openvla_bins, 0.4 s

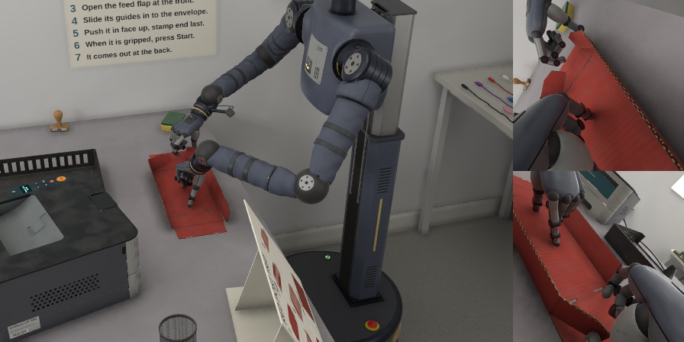R -236 -48 2317, -20 93 30, -59 13 -80, 29, tips 16 17 107, 16 77 108, 6 44 74, -10 40 66, -22 39 60. L -203 70 2148, -29 86 41, 27 49 -83, 60, tips 10 3 125, 11 -101 125, 6 -45 63, -10 -44 56, -22 -42 51. Base. Camera 1176, 3 -86 -51

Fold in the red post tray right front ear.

122 145 88 120 105 121 76 128 128 128 128 128 128 128 128 128 128 128 128 128 128 128 128 128 128 128 128 128 121 128 128 128 128 128 128 128 128 128 128 128 128 128 128 128 128 128 128
